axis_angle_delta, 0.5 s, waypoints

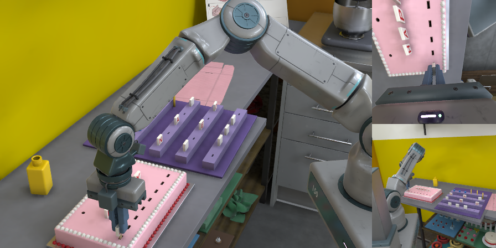R 634 24 82, -1 0 -100, -87 50 0, 7. Base. Camera 599 847 804, -11 -86 -50, -99 13 0

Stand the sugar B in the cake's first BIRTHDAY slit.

position: 0.0 0.0 -1.9; gripper: 0.5
base: 0.0 0.0 0.0
